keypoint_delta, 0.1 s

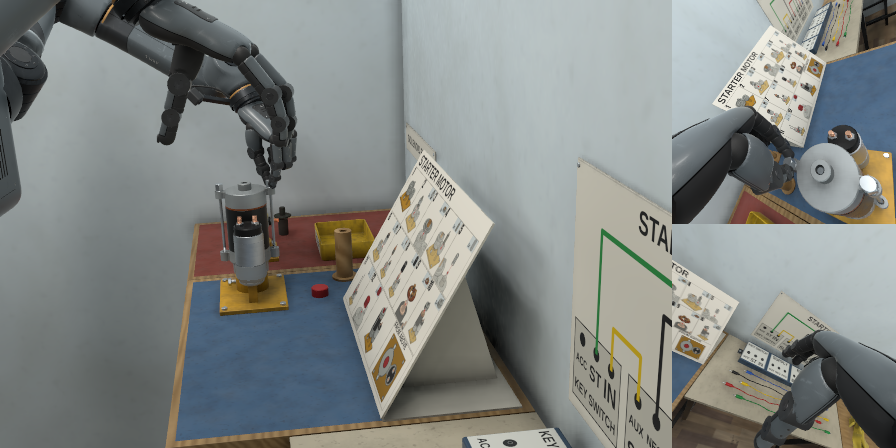R -119 176 870, 0 100 0, 100 0 -6, 96, tips 17 -13 122, 29 106 123, 6 107 125, -18 107 121. L -134 399 1527, 1 100 -1, -77 1 63, 0, tips 14 -36 123, 24 -57 124, 6 -44 69, -13 -40 61. Base. Camera 1461, -1 31 95, 100 5 0

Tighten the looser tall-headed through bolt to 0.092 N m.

R500500500 L500500500504500503500500499t507470486i498529483m500500498r500500498 B500500500
